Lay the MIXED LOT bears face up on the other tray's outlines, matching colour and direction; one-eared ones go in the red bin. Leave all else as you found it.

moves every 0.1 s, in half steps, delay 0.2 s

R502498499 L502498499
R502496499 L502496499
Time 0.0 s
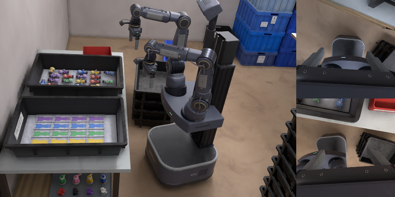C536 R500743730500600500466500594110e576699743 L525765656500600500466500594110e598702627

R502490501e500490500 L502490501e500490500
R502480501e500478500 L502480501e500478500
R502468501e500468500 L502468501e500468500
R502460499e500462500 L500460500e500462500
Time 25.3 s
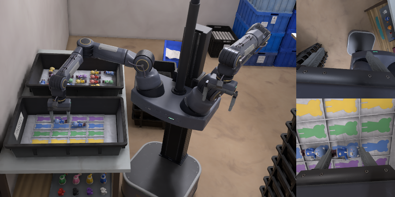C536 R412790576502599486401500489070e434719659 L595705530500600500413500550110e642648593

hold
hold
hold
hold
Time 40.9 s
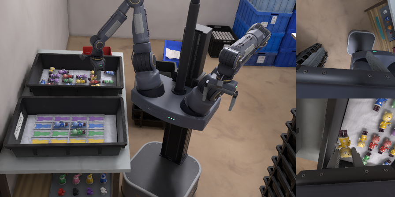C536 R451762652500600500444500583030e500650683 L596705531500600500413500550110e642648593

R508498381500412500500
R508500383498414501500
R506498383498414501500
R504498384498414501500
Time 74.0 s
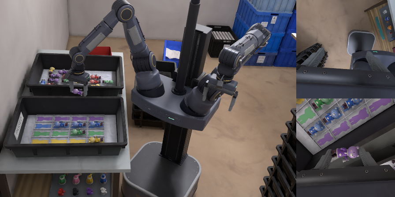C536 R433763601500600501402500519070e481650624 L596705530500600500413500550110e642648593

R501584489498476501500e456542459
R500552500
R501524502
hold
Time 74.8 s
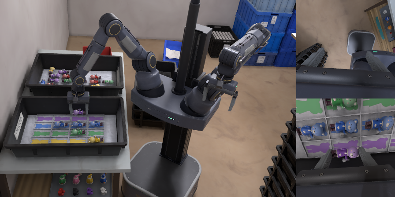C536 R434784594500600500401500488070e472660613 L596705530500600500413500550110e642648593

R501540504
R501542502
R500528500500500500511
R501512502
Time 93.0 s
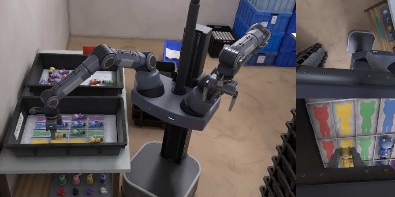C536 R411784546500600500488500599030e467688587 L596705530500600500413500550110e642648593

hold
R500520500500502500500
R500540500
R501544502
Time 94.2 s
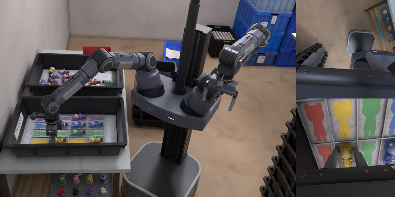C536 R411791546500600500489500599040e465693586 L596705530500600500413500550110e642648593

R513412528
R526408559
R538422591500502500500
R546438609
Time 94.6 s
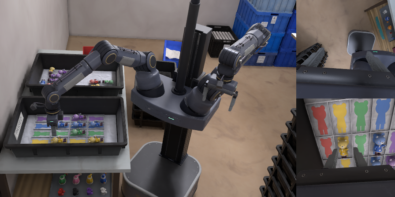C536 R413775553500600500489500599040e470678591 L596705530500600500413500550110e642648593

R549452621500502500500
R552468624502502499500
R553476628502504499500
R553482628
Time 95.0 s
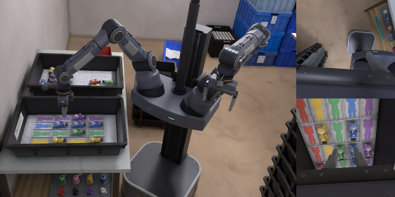C536 R423764577500600500490500600040e478659608 L596705530500600500413500550110e642648593

R553488628500504500500
R553492626
R553494628502502499500
R552496630502504499500
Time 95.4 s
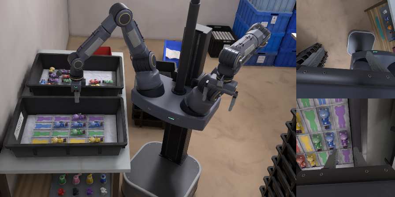C536 R434762603500600499493501600040e484648628 L596705530500600500413500550110e642648593

R552498629
R552500630502504499500
R553504628e538516666
R553508628502504499500e550532673
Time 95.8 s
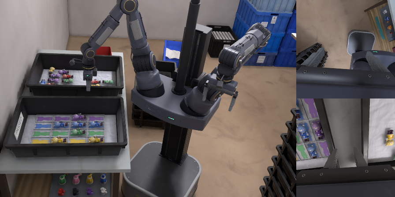C536 R446762630500600499495501600040e491644655 L596705530500600500413500550110e642648593

R552510630
R550514631502504499500
R549518627e586528576
R551528627502504501500e581528559
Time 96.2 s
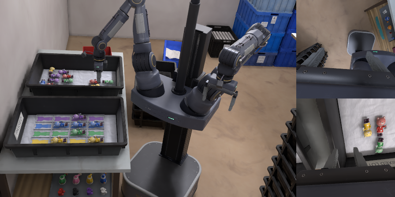C536 R457764657500600499497501600040e504651686 L596705530500600500413500550110e642648593

R548538623e566526545
R540552605e530522531
R531560582504502499500e500522527
R519556555
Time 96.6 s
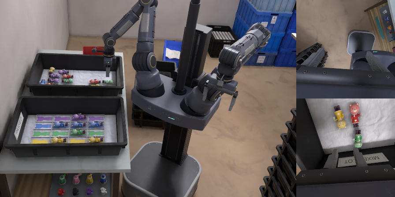C536 R467773680500600499499501600040e518657697 L596705531500600500413500550110e642648593

R507542529
R500522513
R499506504
hold
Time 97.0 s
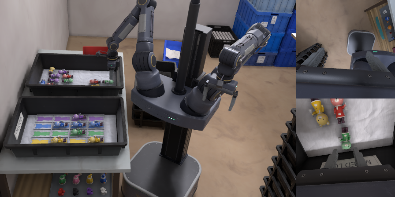C536 R469782687500600500499500600040e514661701 L596705530500600500413500550110e642648593

hold
R499522502
R498544501
R498548499
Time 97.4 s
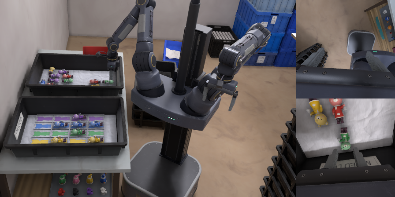C536 R469784688500600500499500600040e512661702 L596705530500600500413500550110e642648593

R500540500500500500484
R500520500
hold
hold
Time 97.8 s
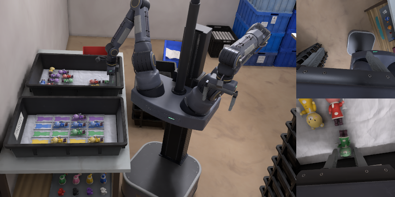C536 R469792688500600500499500600040e505667706 L596705531500600500413500550110e642648593

hold
hold
R500498500
R500482500500500500492
R499462498
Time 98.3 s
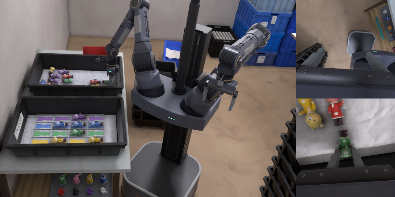C536 R469792688500600500499500600030e505667706 L596705530500600500413500550110e642648593

R502434491500496500500
R499414477500486500500e563452452
R496410445500462500500e561466461
R490416413500438500500e547486482
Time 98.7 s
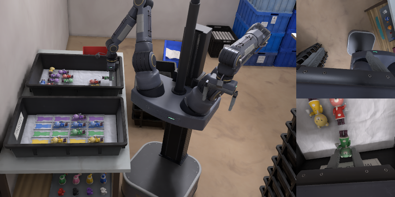C536 R469780686500600500495500600030e514658698 L596705530500600500413500550110e642648593

R488436393500418500500
R487456387498408499500
R485470381498404499500
R484478377498402501500e415504496
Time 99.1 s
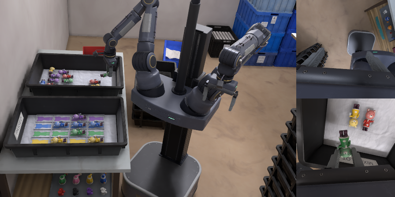C536 R466765665500600501445499583030e517657697 L596705530500600500413500550110e642648593

R486486377498402501500e402496473
R486490377498402501500e400486445
R484494379500404500500e409472413
R485496383499408498500
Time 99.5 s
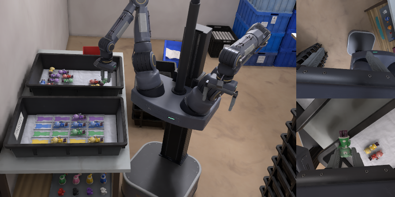C536 R463762640500600501404500527030e498655690 L596705530500600500413500550110e642648593

R489498407498428499500
R492498433498448501500
R493498448496458501500
R492500452499462502500
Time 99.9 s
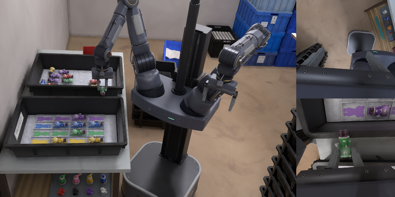C536 R461762621501600501403501474030e490647666 L596705530500600500413500550110e642648593

R491502450499462502500
R491506430500444500500
R487508402498420499500
R487514383499406498500
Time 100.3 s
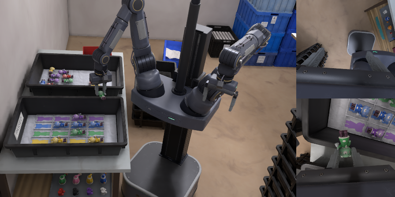C536 R460762609499600501416500445030e496642641 L596705530500600500413500550110e642648593

R487520381499402498500
R487532381498402499500
R487542387498408501500e464542410
R490556405498428501500e468548414
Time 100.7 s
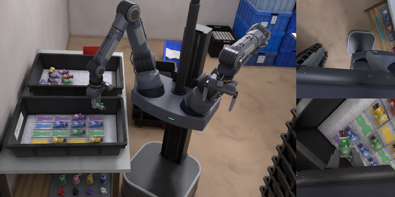C536 R457767584500600501471501404030e489648620 L596705530500600500413500550110e642648593

R492568427498452501500e468552422
R493564456498474501500e472546444
R496548480498488501500e481532464
R499524496
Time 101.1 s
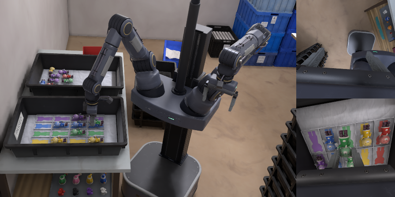C536 R455781567500600501510501401030e483659604 L596705530500600500413500550110e642648593

R500508500
hold
hold
R499518502
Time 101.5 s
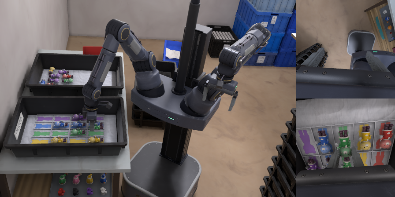C536 R455784566500600500512500401030e481661601 L596705530500600500413500550110e642648593

R499538502
R499540502
R501528502498500501510
R501512502
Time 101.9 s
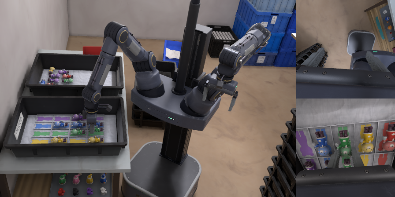C536 R455790566500600501512501401030e479665598 L596705530500600500413500550110e642648593

hold
R501500502
hold
R501500502
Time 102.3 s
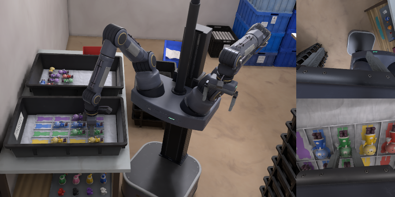C536 R455792567500600500511500401040e478665598 L596705530500600500413500550110e642648593

R501496502
R501482502
R501460502
R498430509500502500500
R498408521500508500500e533446559
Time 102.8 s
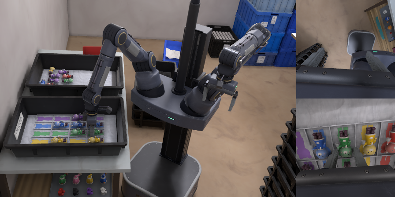C536 R455790567500600500512500401040e480663600 L596705530500600500413500550110e642648593

R495400552498520499500e534436584
R494408583494534500500
R491428609493544498500
R489452622493550496540
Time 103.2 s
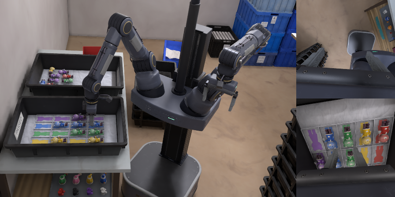C536 R454771574500600498501498400040e486650618 L596705530500600500413500550110e642648593

R488472631493552496540
R489486635492552494540
R489494635492552494540
R486498634492552494530
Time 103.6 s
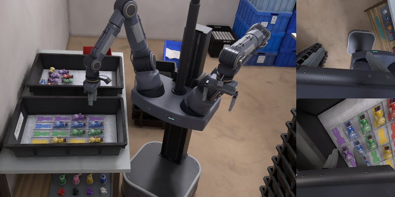C536 R452762600501600492466492406044e489644644 L596705530500600500413500550110e642648593

R486500634494552494500
R487500636493552492500
R487502636493552490500
R488506631493552490500e514502525
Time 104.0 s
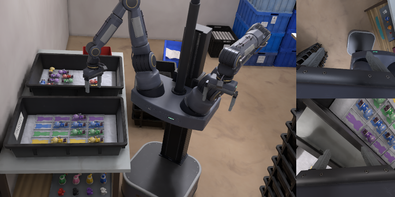C536 R449761628501599485433489427081e494645664 L596705530500600500413500550110e642648593

R490510612495544491500e492498486
R492512590498534492500e463494426
R490512583498530492500e432502385
R488514577498528494500e415522398
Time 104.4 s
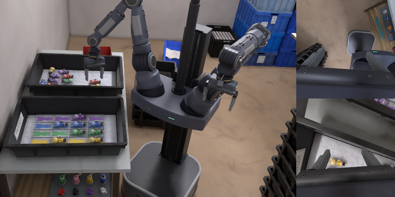C536 R447763653502597478411492455081e493644661 L596705531500600500413500550110e642648593

R490522576496528493500e407536434
R493526573496528493500e410546471
R494532575496528493500e410554492
R495548573498522494500e413560518
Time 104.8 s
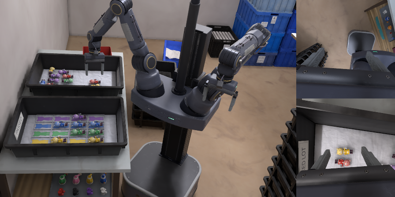C536 R445767669503597475403496474081e474651646 L596705530500600500413500550110e642648593

R497562566498518494500e425562542
R499560544499512498500e452546548
R500542521e477526534
R502520508e493510517
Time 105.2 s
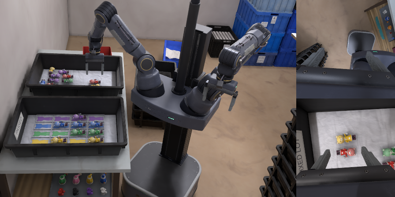C536 R443778683503596472401500489081e459663652 L595705530500600500413500550110e642648593

R502504501500500500500e500502506
hold
hold
hold
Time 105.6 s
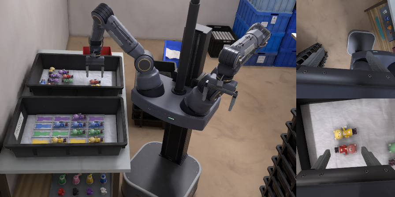C536 R443782684503596472400500490081e458664655 L596705530500600500413500550110e642648593

hold
hold
R502500499
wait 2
R502502499
R502522499e491512511
R500542500500498500500e482522522
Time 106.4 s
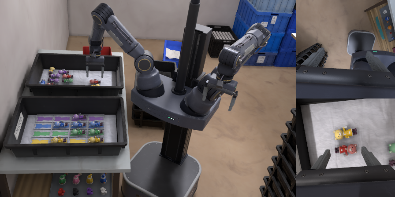C536 R443782684503596472400500490081e458665655 L596705530500600500413500550110e642648593

R500546500e483524528
R500538500500500500484e489518526
R502522499e494510516
hold
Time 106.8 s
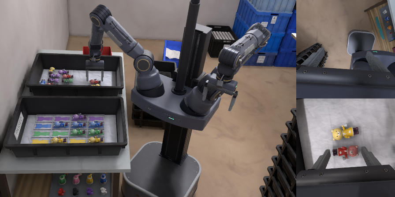C536 R443791684503596472401500490081e454669660 L595705530500600500413500550110e642648593

hold
hold
hold
R501496502
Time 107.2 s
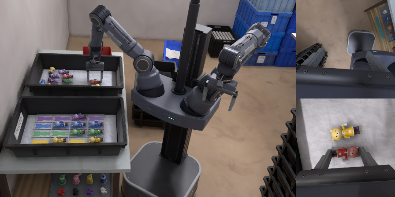C536 R443792684503596473401500490070e454669660 L596705530500600500413500550110e642648593

R501480502500500500492e516484504
R502460499e535466504
R501432489
R501410475
R500402444
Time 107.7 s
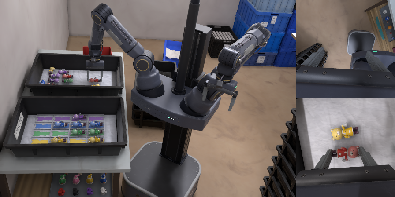C536 R443786684503596473401500490070e461663660 L595705530500600500413500550110e642648593

R500414412
R499432387500498500500
R500452375
R498470369
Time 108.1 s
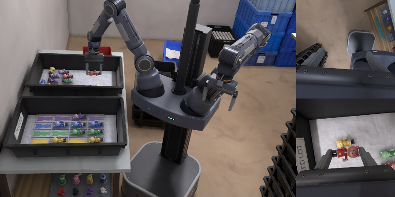C536 R443768670503596473401500490070e482648657 L596705530500600500413500550110e642648593

R497480365
R498488363
R499494365
R497498365
